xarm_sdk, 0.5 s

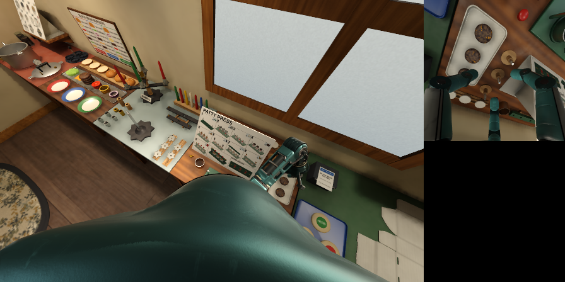R 389 -300 138, 9 7 -99, 33 94 9, 70, tips 0 -43 152, 37 21 153, -38 22 153. Base. Camera 97 11 838, 50 9 -86, 17 -99 0
arm.set_servo_cartesian([389.1, -300.1, 138.4, 174.7, 3.5, 160.0])
arm.set_gripper_position(400)
arm.move_thumb(0.0, -42.8, 152.2)
arm.move_index(37.2, 21.5, 152.8)
arm.move_middle(-37.7, 21.8, 152.7)
base.move(0.0, 0.0, 0.0)

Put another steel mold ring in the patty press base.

arm.set_gripper_position(404)
arm.move_thumb(0.0, -43.0, 152.2)
arm.move_index(37.6, 21.2, 152.8)
arm.move_middle(-38.2, 21.6, 152.8)
base.move(23.2, 0.0, 0.0)
